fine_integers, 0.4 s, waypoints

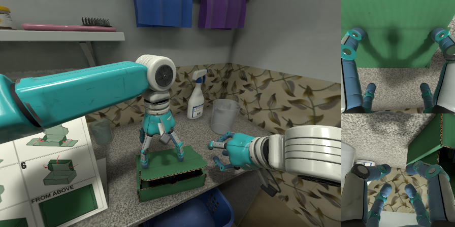R 403 -215 117, 73 16 -67, 21 87 44, 35, tips 0 -24 123, 24 0 123, 0 24 123, -24 0 124. L 438 -45 128, 0 -1 -100, -73 68 -1, 119, tips 0 66 123, 66 0 124, 0 -66 123, -66 0 124. Base. Head -12 30. Camera 164 -18 402, 85 -18 -50, -21 -98 0
40311,-21515,11696,4799,22890,4301,3459,0,-2377,12263,2414,0,12282,0,2422,12259,-2357,0,12353,43777,-4514,12810,12483,-28735,154,11869,0,6600,12257,6638,0,12380,0,-6610,12319,-6577,0,12360,0,0,0,-2087,5227

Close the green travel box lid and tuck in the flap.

40309,-21551,11685,4821,22883,4295,3444,0,-2389,12240,2468,0,12280,0,2472,12266,-2348,0,12356,42808,-4629,10041,12351,-28862,112,11804,0,6585,12281,6716,0,12175,0,-6617,12366,-6594,0,12353,-5,2,-6,-2084,5229
